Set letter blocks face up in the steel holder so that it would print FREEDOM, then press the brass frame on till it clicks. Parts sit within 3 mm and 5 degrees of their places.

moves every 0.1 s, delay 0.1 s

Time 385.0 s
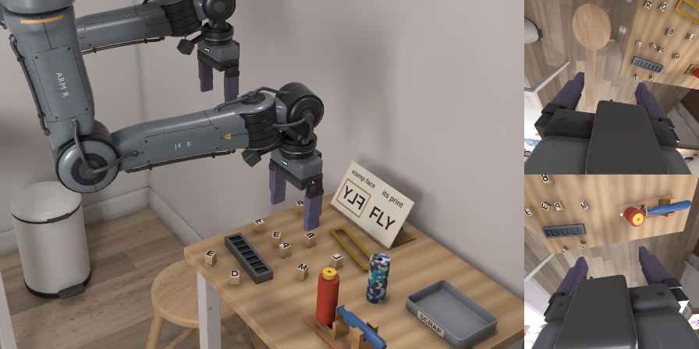C531 R519689530500600500555500417094e434640498 L480670617500600500555500417094e392633603

hold
B503501500
B512504500
B524508500
B536512500
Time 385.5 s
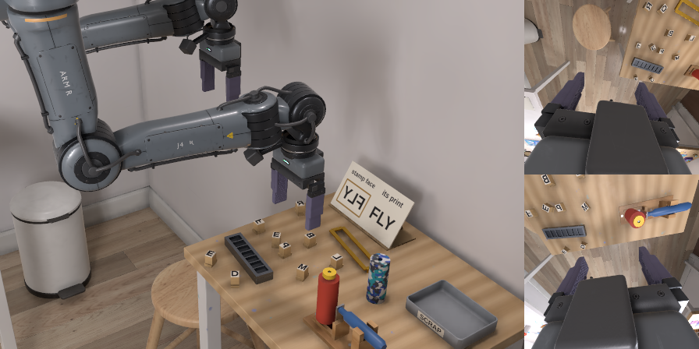C531 R521689533500600500555500417094e436640500 L482671619500600500555500417094e394633605

B545516499
B552518499
B557519500
B559520500
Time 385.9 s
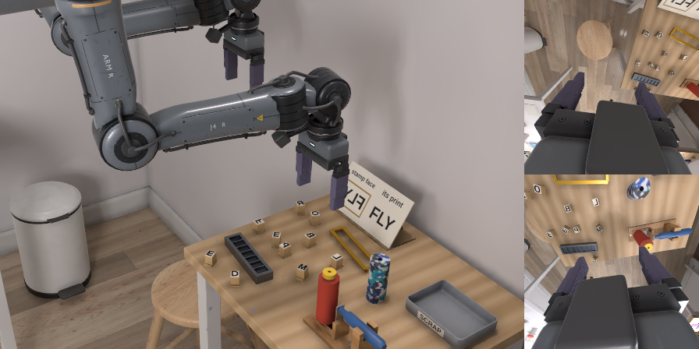C531 R534689550500600500555500417094e448640516 L496671637500600500555500417094e406633621

B558520499
B555519499
B550517499
B542515500
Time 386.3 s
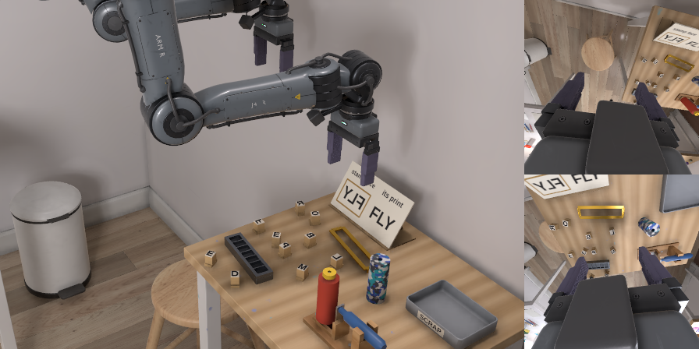C531 R551689571500600500555500416094e464640537 L513670658500600500555500416094e423633643

B533512500
B522507500
B510503500
hold
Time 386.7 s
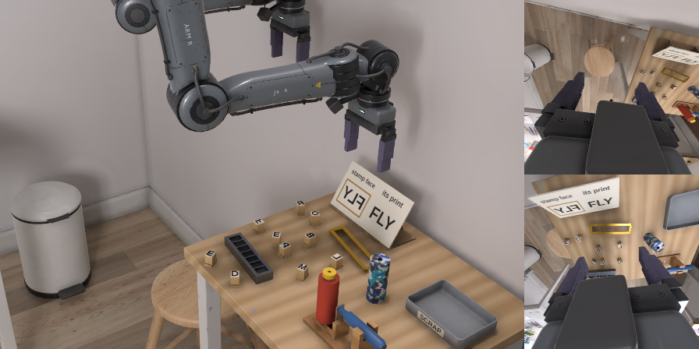C531 R560689583500600500555500416094e474640550 L521670669500600500555500416094e433633655

hold
hold
hold
hold
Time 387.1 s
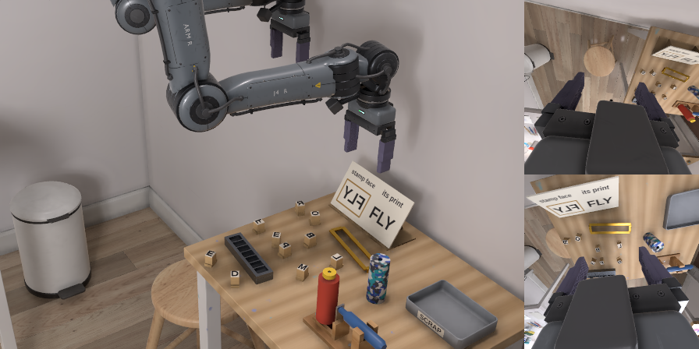C531 R559689582500600500555500416094e474640550 L521670669500600500555500416094e433633656

hold
R500501500
R500504500499500499500
R500510500498500499500
R499516501497500498500e501500496
R497520502e500500495
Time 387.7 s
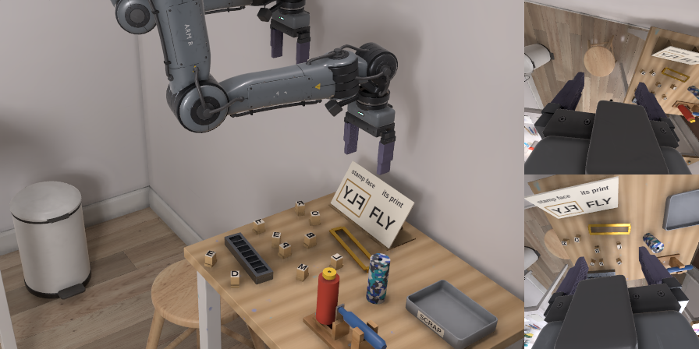C531 R559691582501600498555498416094e475640549 L521671669500600500555500416094e433633656

R493523503499500498500e500500493
R489526505e501500492
R485526505502500500500e500500492
R483523505503500502500e500500494
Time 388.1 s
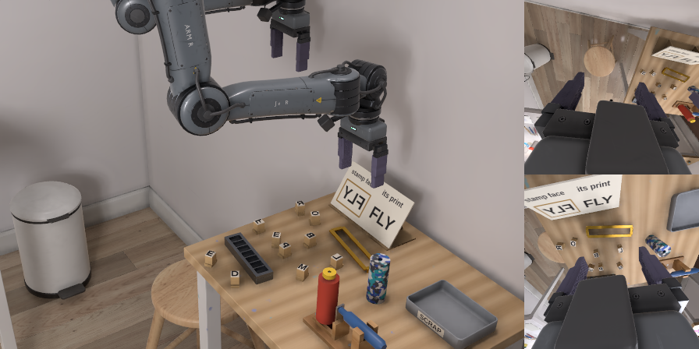C531 R556701584504600496555494417094e475640546 L521671669500600500555500416094e433633656

R483519503503500503500e500500495
R486514503e500500496
R490508501501500502500e500500497
hold
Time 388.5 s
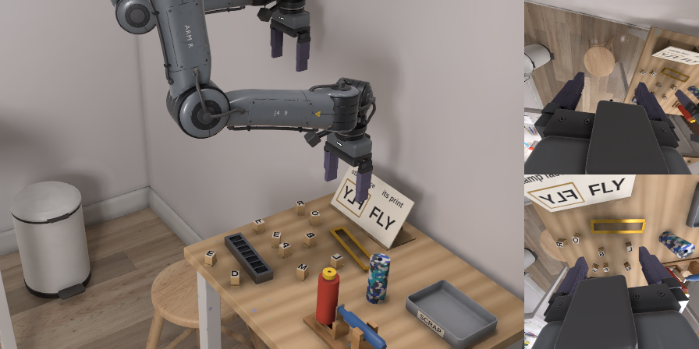C531 R549710586501600499555499416094e475640543 L521671669500600500555500416094e433633656

hold
hold
hold
R496500501500504500460
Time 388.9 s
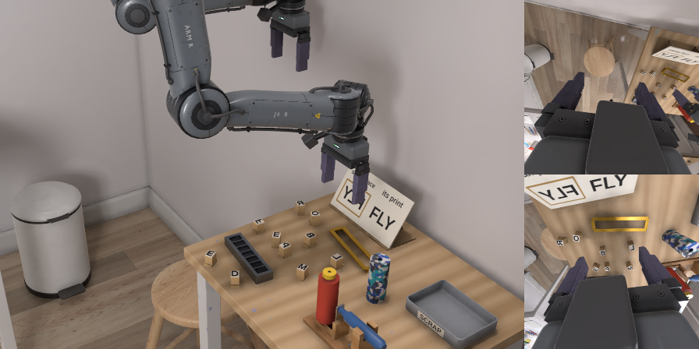C531 R548710586500600500555500416094e475640543 L521670669500600500555500416094e433633656

R489500503500511500460
R475501507500524500460
R464501511500537500500
R455504513500545500460
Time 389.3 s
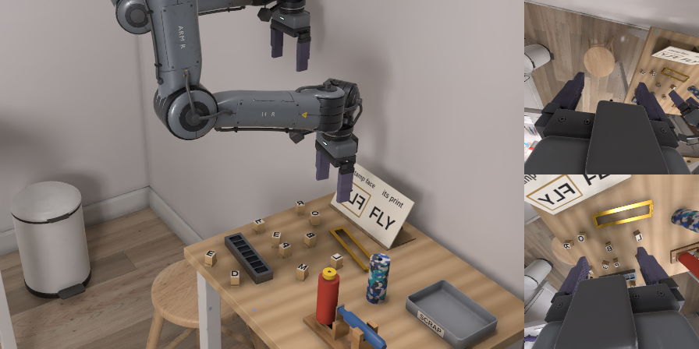C531 R541710588500600500530500405082e470640543 L521670669500600500555500416094e433633656

R453509514500549500460
R451520514500550500471
R452529514500550499500
R454534512500547499500
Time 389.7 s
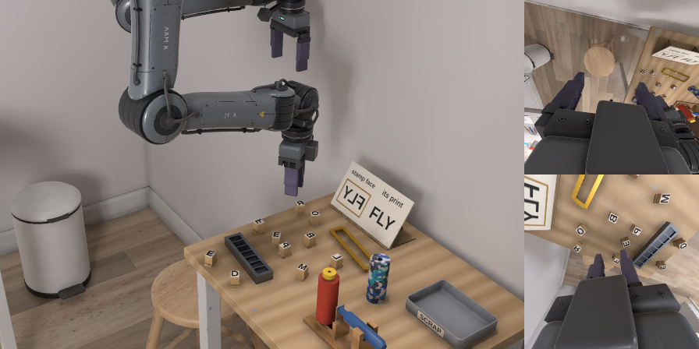C531 R520717594500600500457500410031e456639536 L521670669500600500555500416094e433633656

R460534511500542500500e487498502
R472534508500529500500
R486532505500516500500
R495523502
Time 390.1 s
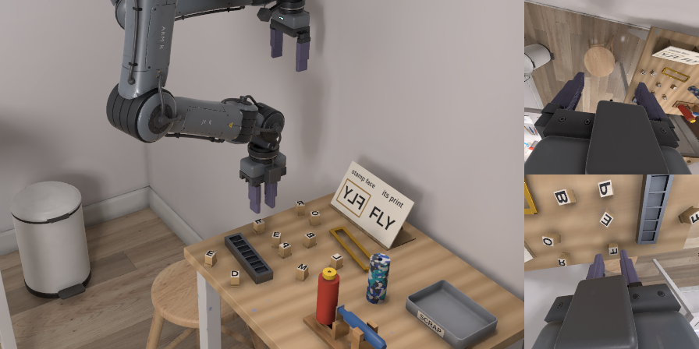C531 R504732599500600499417500444031e451638536 L521670669500600500555500416094e433633656

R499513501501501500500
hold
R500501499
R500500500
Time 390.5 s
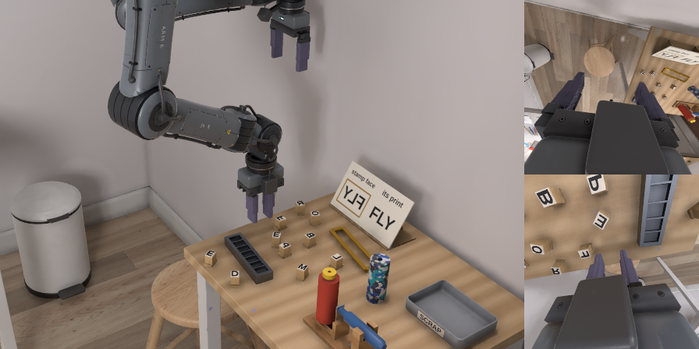C531 R504737599500600500415500447031e451639540 L521671669500600500555500416094e433633656

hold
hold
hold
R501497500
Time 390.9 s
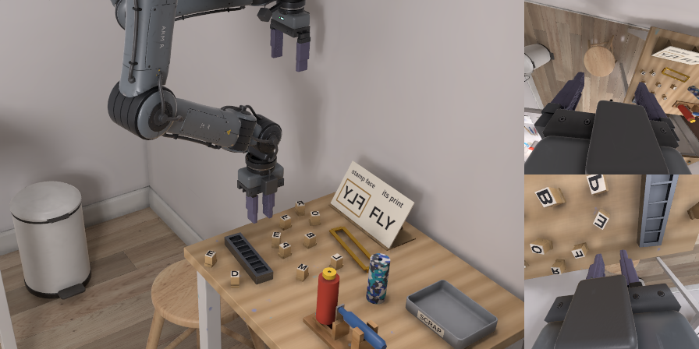C531 R504737599500600500415500447031e451639540 L521671669500600500555500416094e433633656

R504494501
R513494504500499500500
R523496507500498500500
R528500509500497500500
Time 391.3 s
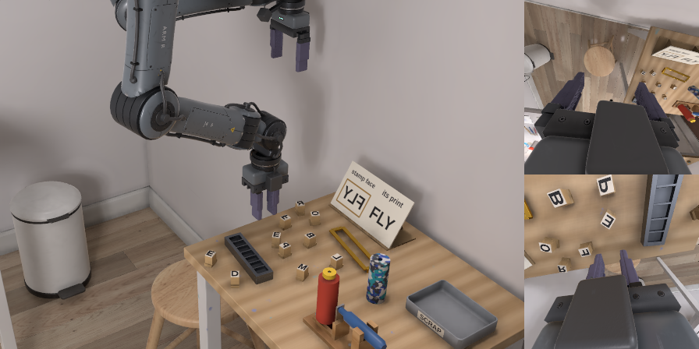C531 R508735600500600500416500446031e452639540 L521671669500600500555500416094e433633656

R526504508
R517505505500499500500
R507505502
hold
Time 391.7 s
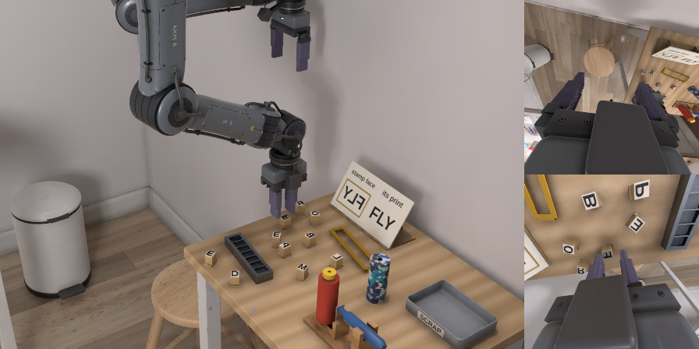C531 R517737603500600500417500444031e460640546 L521670669500600500555500416094e433633656

hold
hold
R502501500500499500500
R504502501
R505504502
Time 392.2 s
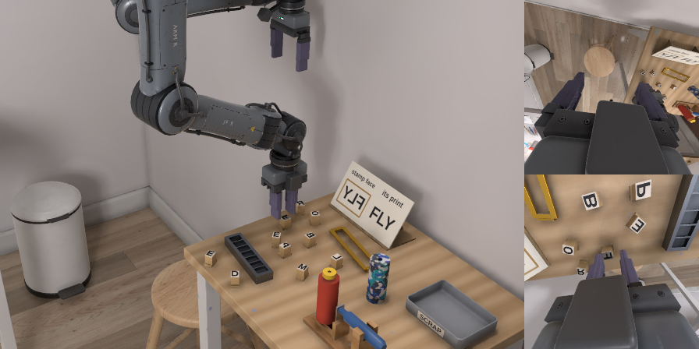C531 R517738603500600500418500443031e460640547 L521671669500600500555500416094e433633656

R504507502500499499500
R503512501
R501514500
R500510501
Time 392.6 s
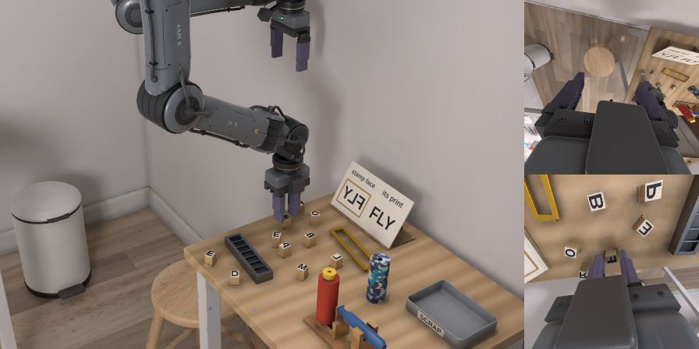C531 R519741603500600500418500442031e463640549 L521671669500600500555500416094e433633656

R500505500
R500502500
R500501500
hold
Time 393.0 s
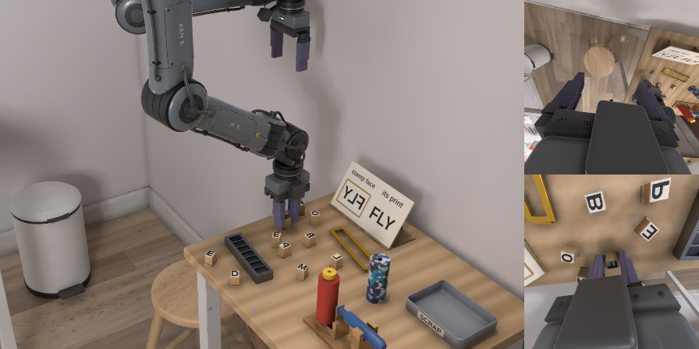C531 R519744604500600500418500442031e464640551 L521670669500600500555500416094e433633656

hold
R500500500500500500483
hold
hold
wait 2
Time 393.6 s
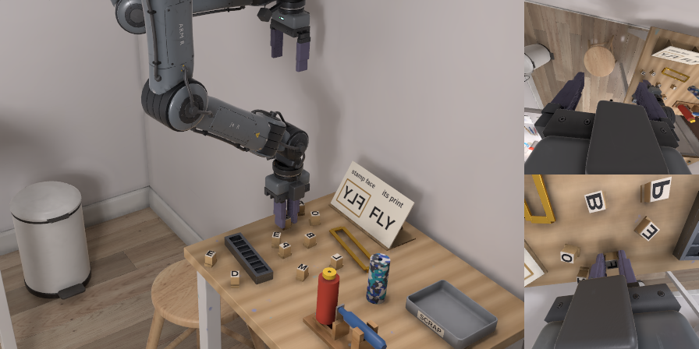C531 R519744604500600500418500442020e464640551 L521670669500600500555500416094e433633656

hold
R500499500500500500493
R500494500
R500488500
R500479499500499501504
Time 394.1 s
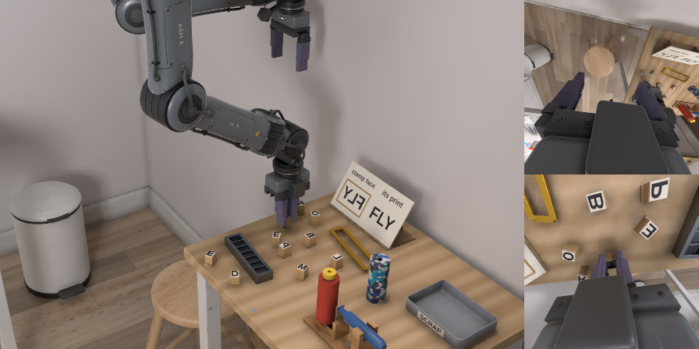C531 R519742604500600500418501442019e464640550 L521670669500600500555500416094e433633656

R499473497500496501500e493500484
R498477492500485500500
R496485485499473500500
R493493479500461500500
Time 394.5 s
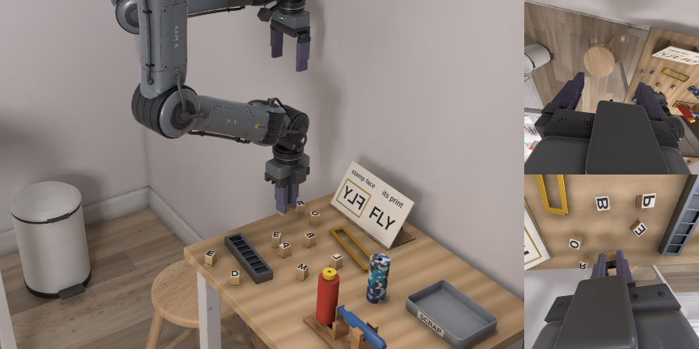C531 R519732601500600500429500430019e461640543 L521670669500600500555500416094e433633656

R492498475500453500500
R491500472500450500500
R492500472500449501500
R491500473500449501500e517492466
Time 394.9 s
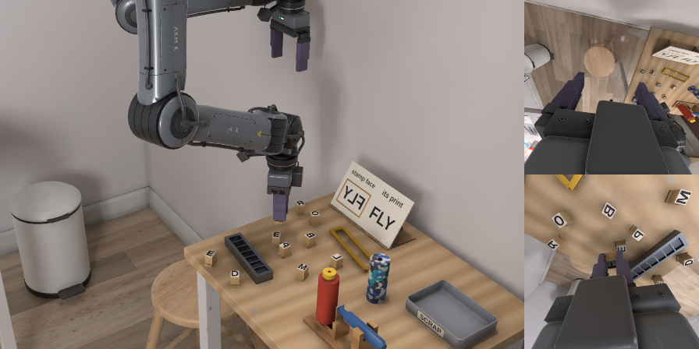C531 R514731589500600500503500400019e463638526 L521670669500600500555500416094e433633656

R491500474500449500500
R492500472500449500500
R492501473500449501500
R492501473500450501500
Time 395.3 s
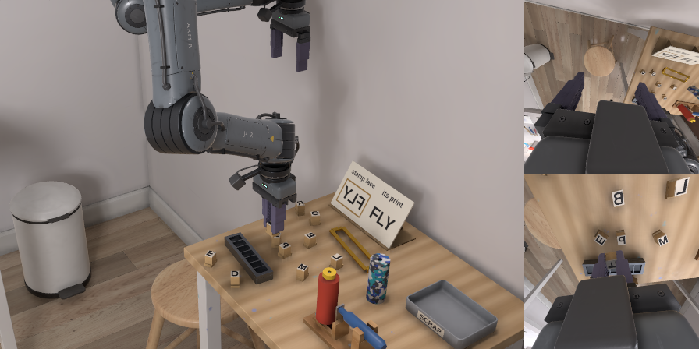C531 R511731578501600500566500425019e471634514 L521670669500600500555500416094e433633656

R492500474500450500500
R491500473500449500500
R491500473500450501500
R493500475500454500500
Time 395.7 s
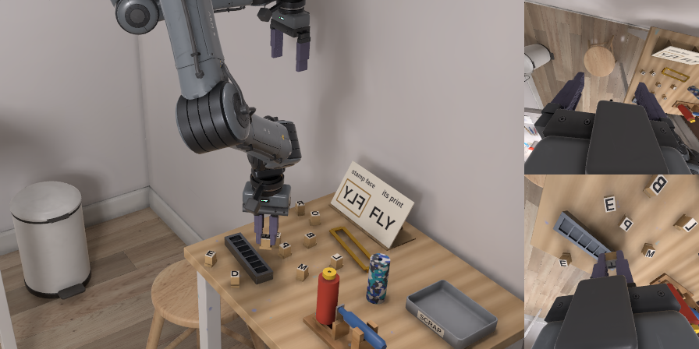C531 R507731566500600500600500494019e485625501 L521670669500600500555500416094e433633656

R494500479500460500500
R495501486500473500500
R498503493500487500500
R499509498500495500500
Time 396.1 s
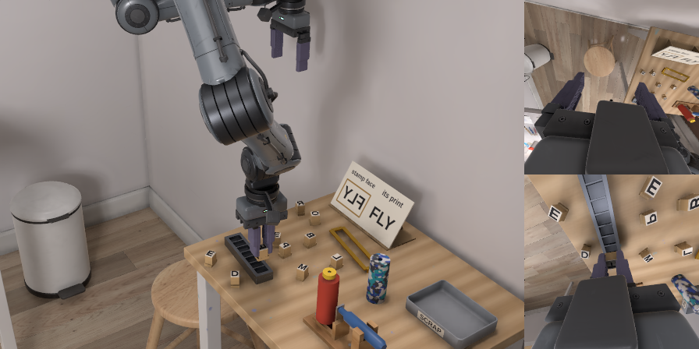C531 R504731558500600500590500543019e494617495 L521670669500600500555500416094e433633656

R500515500
R500514501
R500510501
R500505500
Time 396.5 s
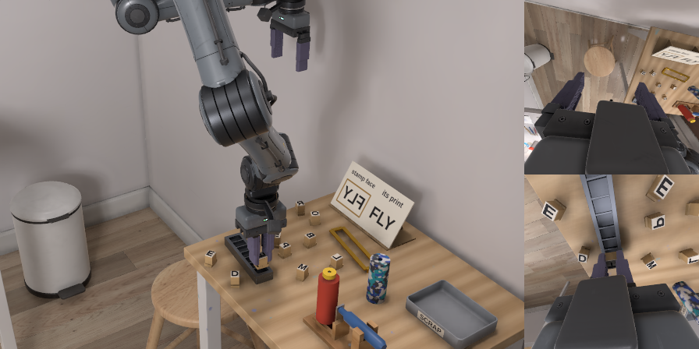C531 R504737558500600500589500546019e493618497 L521670669500600500555500416094e433633656

hold
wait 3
R500501499
R500503499
R500504500
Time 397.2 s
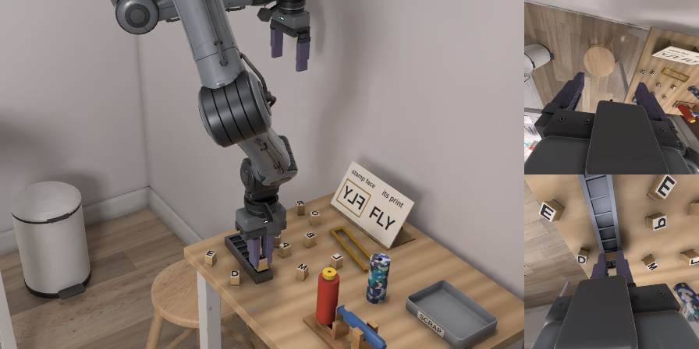C531 R504738558500600500589500546019e493619497 L521670669500600500555500416094e433633656

R500505501
R500505501
R500505500
R501504500
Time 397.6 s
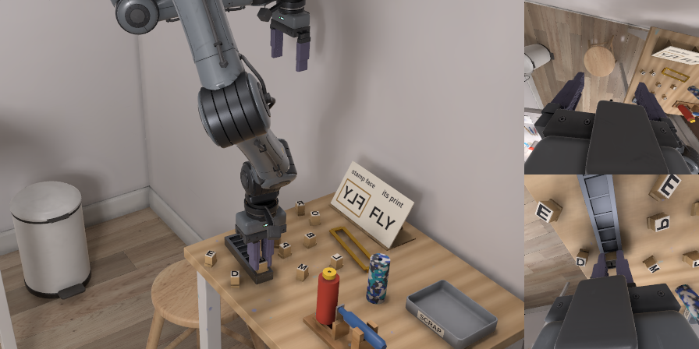C531 R504740558500600500589500546019e493620498 L521670669500600500555500416094e433633656

hold
hold
R500501500500500500512
hold
hold
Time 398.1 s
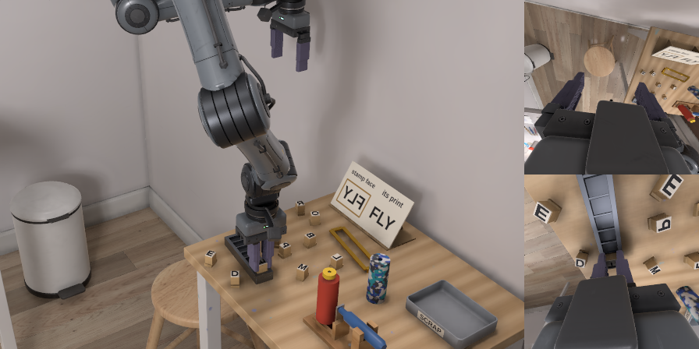C531 R504741558500600500589500546019e493620499 L521671669500600500555500416094e433633656

hold
hold
hold
R501497500
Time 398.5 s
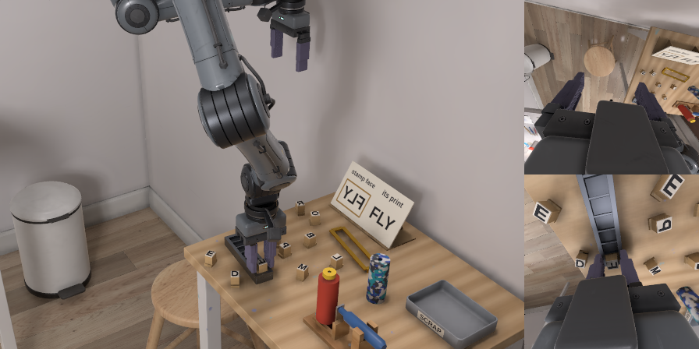C531 R504741558500600500589500546031e493621499 L521671669500600500555500416094e433633656

R500492500
R501487500500501500500
R501483503500502500500
R505484513500511500500
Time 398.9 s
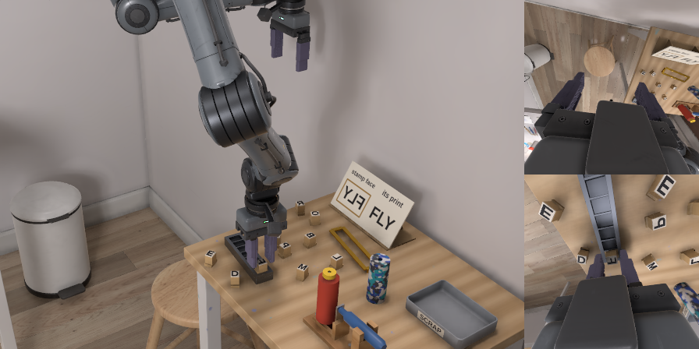C531 R504737558500600500590500545031e493619497 L521670669500600500555500416094e433633656

R510492528500524500500
R514498543500534500500
R518500553500542500500
R520500556500547500500
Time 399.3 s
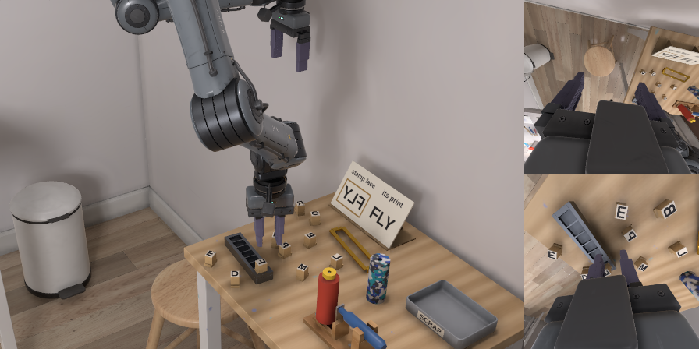C531 R510733572500600500600500506031e490625503 L521671669500600500555500416094e433633656

R521500558500548500500
R520500557500548500500
R520500557500548500500
R520500555500546500500
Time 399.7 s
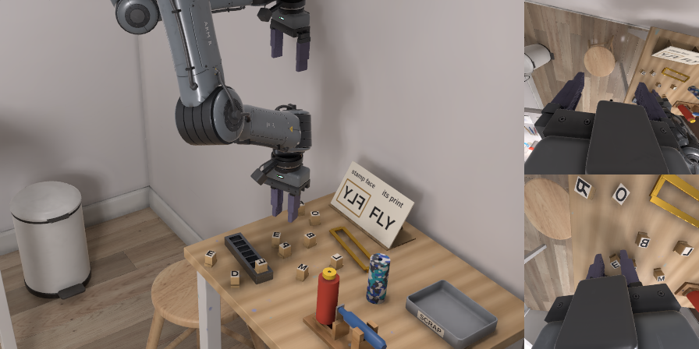C531 R519733598500600500577500436031e482637527 L521670669500600500555500416094e433633656

R519499552500543499500
R515502540499533499500
R509507524500520499500
R505509510500510499500
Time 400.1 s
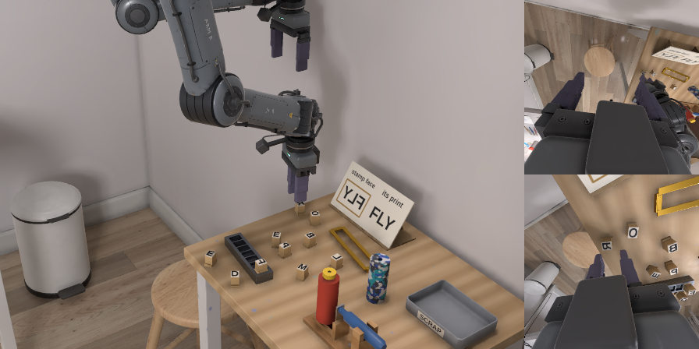C531 R526734618499600500530500405031e481639550 L521670669500600500555500416094e433633656

R502508502
R501505501
hold
hold
